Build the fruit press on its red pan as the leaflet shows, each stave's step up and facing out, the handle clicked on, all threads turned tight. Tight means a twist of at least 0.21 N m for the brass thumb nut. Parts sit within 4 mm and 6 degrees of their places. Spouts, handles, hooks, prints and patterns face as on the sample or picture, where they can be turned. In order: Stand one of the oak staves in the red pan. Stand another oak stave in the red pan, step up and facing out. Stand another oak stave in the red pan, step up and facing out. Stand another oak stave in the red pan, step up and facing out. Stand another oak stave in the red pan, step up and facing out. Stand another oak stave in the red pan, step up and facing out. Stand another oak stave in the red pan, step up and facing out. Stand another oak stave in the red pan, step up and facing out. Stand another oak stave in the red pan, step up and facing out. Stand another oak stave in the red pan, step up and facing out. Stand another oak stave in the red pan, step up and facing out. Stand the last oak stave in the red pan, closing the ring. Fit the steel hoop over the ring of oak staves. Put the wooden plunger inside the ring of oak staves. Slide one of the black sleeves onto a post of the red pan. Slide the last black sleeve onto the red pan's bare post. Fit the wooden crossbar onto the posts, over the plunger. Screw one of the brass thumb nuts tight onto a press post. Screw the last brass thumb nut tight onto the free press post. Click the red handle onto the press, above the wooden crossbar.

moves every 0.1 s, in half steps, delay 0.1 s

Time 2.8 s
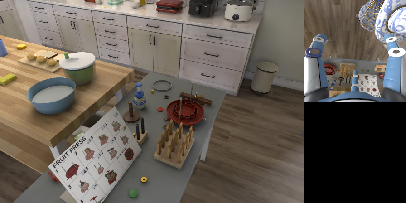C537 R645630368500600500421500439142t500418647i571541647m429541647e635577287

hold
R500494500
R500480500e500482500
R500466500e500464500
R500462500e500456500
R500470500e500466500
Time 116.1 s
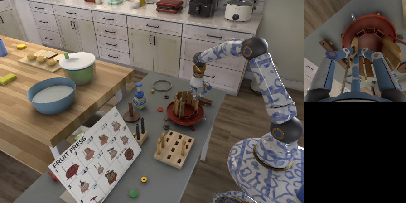C537 R567695513505600501400505496008t500485647i507507645m491507644e602591453

Rt500491499i512505501m490505501
Rm490505502
Ri509504501
hold
Ri502501501m498500501
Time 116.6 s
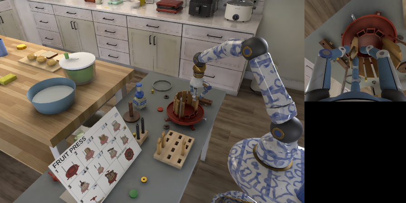C537 R567695513505600501400505496030t500476646i519512646m481512646e602591453

hold
Rm499500500
hold
hold
R500476500
R502456496500502500500
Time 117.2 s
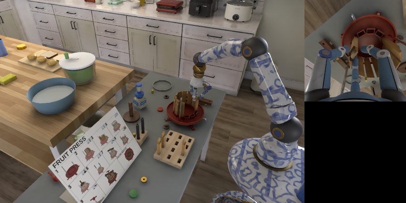C537 R567695513505600501400505496032t500475646i520512647m480512646e602591453

R503456478500504502500
R501472454500506502500
R501488424500510500500
R500498398500514500500
R491502382500516500500
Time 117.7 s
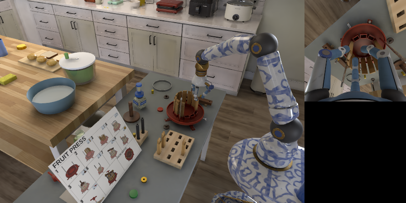C537 R567687501504600501400504502032t500475646i520512647m480512646e606584445

R476504379498518500500
R451506387498520502500
R428506400498522502500
R407504416498522502500t500501500
R393504428498522502500
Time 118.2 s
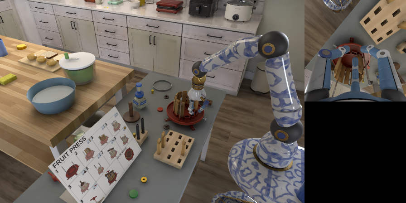C537 R555688472502600501402502520032t500475646i520512647m480512646e605577430

R388504437498522502500
R390504437498522502500
R390504437498520504500
R392504439498520504500
R407506448500518504500
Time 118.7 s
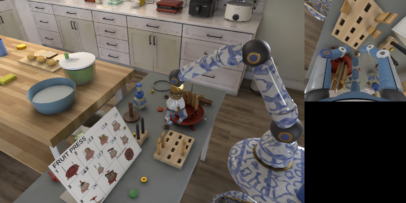C537 R526689455501600500408501539031t500476646i520512647m480512646e591583427

R425510459500514502500
R454518475500508502500
R479526489498504502500
R494518498
hold
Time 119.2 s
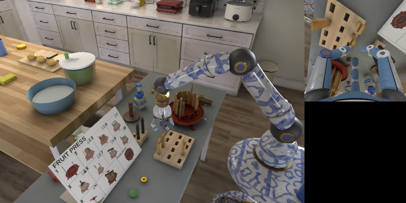C537 R512694448500600500412500547031t500476646i520512647m480512646e579590425

R500500500
hold
hold
R500512500
R500524500
R500530500
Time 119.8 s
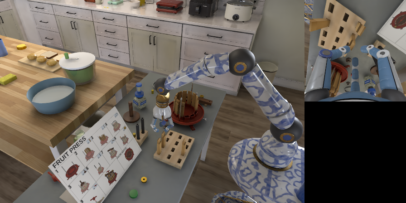C537 R512695448500600500412500547031t500476646i520512647m480512646e579591425

R500530500
R500526500
R500520500
R500512500
hold
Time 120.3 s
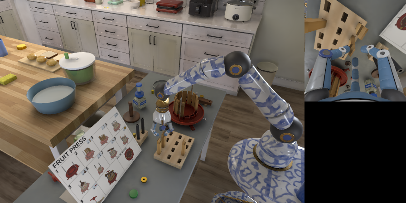C537 R511702448500600500412500547031t500476646i520512647m480512646e576594426

hold
Rt500502500i497498500m502499500
Rt500504500i495497500m504498500
R500500500t500504500
Rt500504500i495497499m504498500
Rt500504500i495497500m504497500
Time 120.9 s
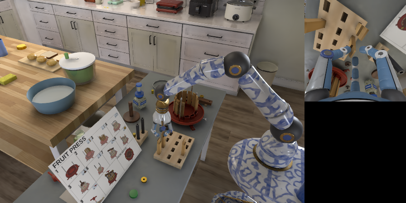C537 R512703448500600500412500547024t500480646i517510647m482510646e576594426

Rt500504500i496497500m504497500
Rt500504500i496497500m504497500
Rt500504500i495497500m504498500
Rt500504500i495497500m504498500
Rt500499500i500499500m502499500
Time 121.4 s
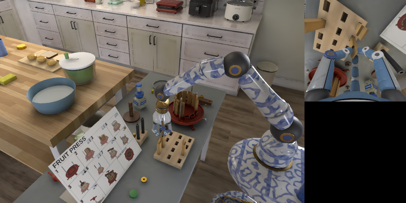C537 R511703448500600500412500547012t500485647i511507647m487507647e576594426

Rt500505497i494495495m507496496
Rt500511494i487491491m513492492
Rt500516491i483489487m516489488
Ri486490490m512490491
Rt500515492i487490491
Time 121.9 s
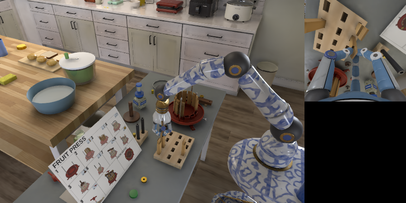C537 R512703448500600500412500547004t500486646i506505645m494505644e576594426

Ri488489491m510490493
hold
R500496500
R500482500
R502464502
R508448507i489488491m509489492
R517440517
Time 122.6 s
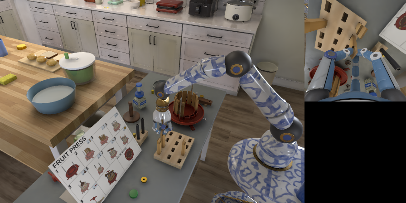C537 R512699448500600500412500547003t500487646i506505645m494505644e577592426

R539444542
R560450566
R575452583500500498500i490488491m508489493
R580452589
R580452589500500496500
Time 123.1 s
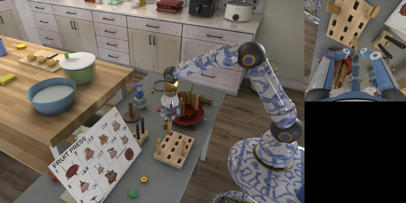C537 R523685460500600500412500547003t500486646i506504644m494504644e589585428

R582450591
R582450591t500516492i491488492m507489493
R582450589500500498500
R582450589
R582452589500500496500
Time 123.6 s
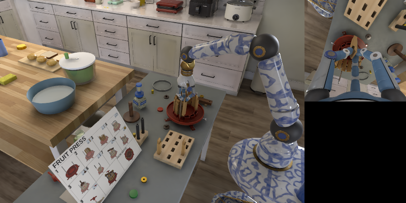C537 R545672484501600499412501547003t500486646i506504644m493504644e601580433

R575456583t500517491i492487492m506489494
R565464572
R547484553500500498500
R530510534
R513548517
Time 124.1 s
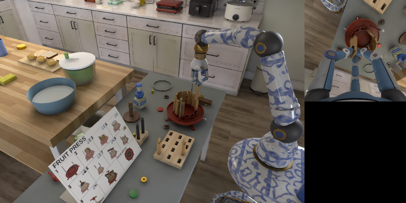C537 R563662504503600498412503547003t500486646i506504644m493504644e606581439

R502580506i493487493m505489495
R498596500
R498594498
R500572498
R500546500
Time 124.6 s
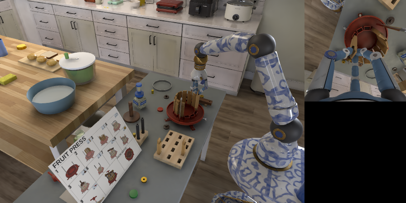C537 R565682506504600498412504547003t500486646i506504645m493504644e603585444

R498520500
R500508500t500518490i494487493m504489495
hold
hold
hold
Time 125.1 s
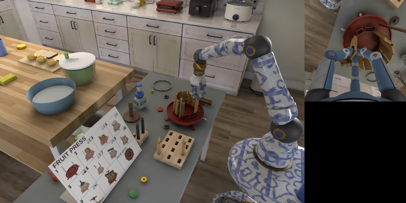C537 R565688506503600498412504547003t500486646i506503645m493504644e602586446

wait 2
R500502498
R498504496502500500500
R498508498502498500500
R500508500
R500510502
R500510502
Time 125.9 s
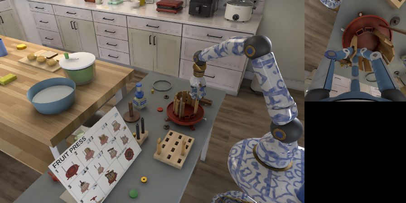C537 R565690506503600499411503546003t500486646i506503645m493504644e601587446

R500510500
R500510500
R500510500
R500510500
R500510500
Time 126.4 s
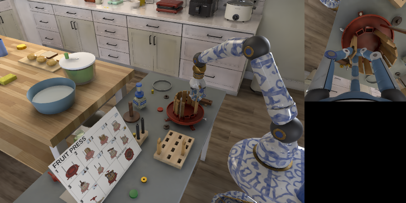C537 R565692506503600499411503546003t500486646i506503645m493504644e601588447

R500510500
R500510500
R500510500
R500506498
R500500500
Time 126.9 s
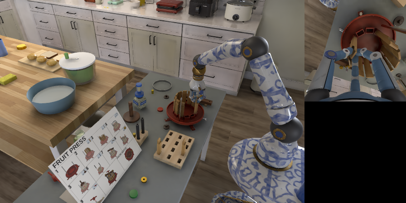C537 R565695506503600499411503546003t500486646i506503645m493504644e600588448

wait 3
R500500500
hold
Rt500514493i495491496m503492497
Rt500505498i498497499m501497499
Rt500499500i501500500m499500500
R500500500t500499500i501500500m499500500
Rt500499500i502501500m498501500
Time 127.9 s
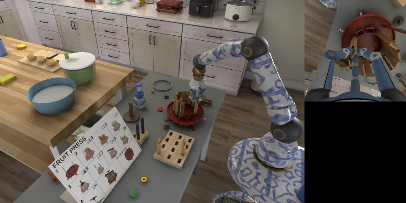C537 R565695506503600499411503546005t500484647i506504645m493504645e600588448

Rt500498500i502501500m498501500
Rt500495499i508504500m493504500
Rt500490499i513507501m489506501
Rt500493500i511506501
Rt500498500m493504501
hold
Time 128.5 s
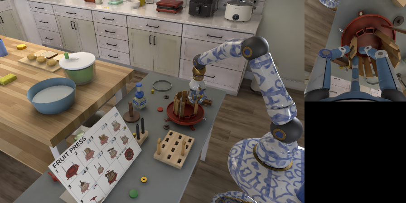C537 R565695506503600499411503546027t500475646i517510646m483510645e600588448

Rm498501501
hold
hold
R500476500
R500456496
R495458480
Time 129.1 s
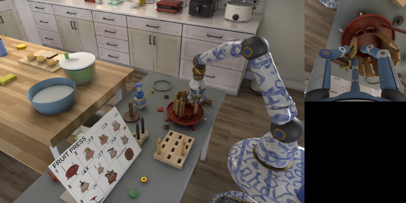C537 R565693506503600499411503546031t500476646i520512646m479512647e600588447

R488472463
R476488435500500500500
R464498412
R459504394500500502500
R457506386
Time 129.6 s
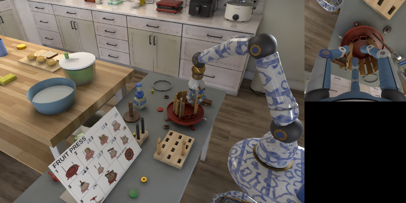C537 R560687493503600500411503546031t500476646i520512646m479512647e602582438

R457506384
R457506384
R457506384498500502500
R457506386
R457506386
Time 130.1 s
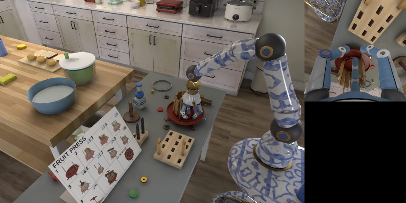C537 R548689463501600501411501546031t500476646i520512646m479512647e601577425

R457506388500502502500
R464508404
R473510424
R483520455
R493526482
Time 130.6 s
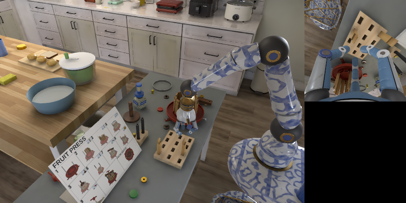C537 R538691437500600501412500547031t500476646i520512646m479512647e599576417

R498518496
R500506500
hold
hold
hold
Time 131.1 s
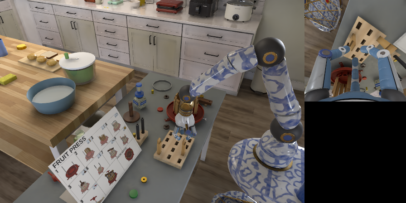C537 R537694434500600501412500547031t500476646i520512646m479512647e596578417

R500518500
R500536498
R500542498
R502534500
R502518500
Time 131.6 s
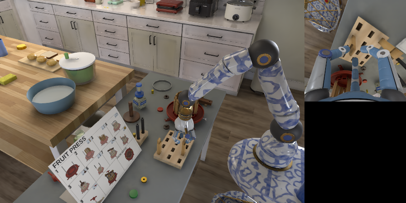C537 R537701434500600501412500547031t500476646i520512646m479512647e593580418

R500506500
hold
Rt500502501i499499501m503499500
Rt500504501i497498501m505497500
R500500502t500505500i496498500
Rt500506500i495497500m505497500
